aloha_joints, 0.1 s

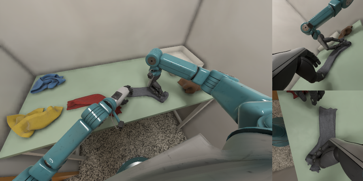R joints 60 42 -55 94 66 -112 15, 414 -287 837, -70 -37 -61, 54 29 -79, 0, tips 15 38 125, 22 49 125, 3 48 125. L joints 37 15 -59 114 10 -49 24, 451 -102 865, 32 -38 -86, -56 66 -50, 30, tips 15 -24 124, 21 -69 125, 4 -69 125. Torso joints 258. Base. Head -22 52. Camera 158 -28 1305, 57 -23 -79, -38 -93 0
[0.642, 0.260, -1.030, 1.981, 0.173, -0.849, 0.411, 0.31, 0.015, -0.024, 0.124, 0.021, -0.069, 0.125, 0.004, -0.069, 0.125, 1.052, 0.731, -0.961, 1.648, 1.151, -1.958, 0.258, 0.00, 0.015, 0.038, 0.125, 0.022, 0.049, 0.125, 0.003, 0.048, 0.125, 0.258, 0.000, 0.000, 0.000, -0.385, 0.908]

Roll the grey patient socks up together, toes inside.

[0.643, 0.259, -1.030, 1.983, 0.173, -0.852, 0.411, 0.32, 0.015, -0.024, 0.124, 0.021, -0.070, 0.125, 0.004, -0.070, 0.125, 1.077, 0.747, -0.994, 1.656, 1.178, -1.942, 0.271, 0.00, 0.015, 0.040, 0.123, 0.021, 0.055, 0.125, 0.004, 0.057, 0.125, 0.257, 0.000, 0.000, 0.000, -0.382, 0.908]
